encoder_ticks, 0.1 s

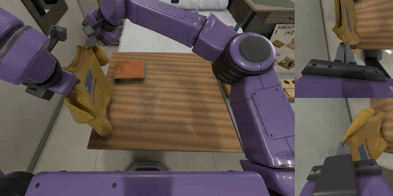R joints 110 -2 86 60 109 62 -127, 549 220 377, 13 71 -69, -16 -67 -72, 3. L joints 135 64 89 139 54 141 -2, 336 230 379, 36 25 -90, -27 -89 -36, 7. Torso joints 745. Base. Head 0 57. Camera 120 0 667, 54 0 -84, 0 -100 0
3296,2026,3030,2726,3288,2748,601,3,3585,2778,3062,3635,2659,3648,2031,7,745,0,0,2048,2047,2700

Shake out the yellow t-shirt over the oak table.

3289,2063,3008,2772,3285,2751,595,3,3517,2736,3085,3653,2665,3608,2128,8,745,0,0,2048,2047,2699
